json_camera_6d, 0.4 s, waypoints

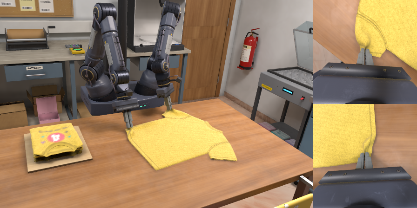R -124 98 1304, 19 98 0, -85 17 -49, 3. L 68 19 1495, 22 93 29, -46 36 -81, 3. Base. Camera 672, 7 -91 -42
{"right": {"position": [-0.124, 0.098, 1.304], "rotation": [0.483, -0.096, -0.871, -0.854, 0.168, -0.492], "gripper": 0.003}, "left": {"position": [0.068, 0.019, 1.495], "rotation": [0.861, -0.049, -0.507, -0.457, 0.363, -0.812], "gripper": 0.003}, "base": [0.000, 0.000, 0.000]}

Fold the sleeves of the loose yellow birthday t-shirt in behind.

{"right": {"position": [-0.129, 0.085, 1.313], "rotation": [0.487, -0.067, -0.871, -0.855, 0.164, -0.492], "gripper": 0.000}, "left": {"position": [0.063, 0.002, 1.501], "rotation": [0.865, -0.014, -0.502, -0.459, 0.383, -0.802], "gripper": 0.000}, "base": [0.000, 0.000, 0.000]}
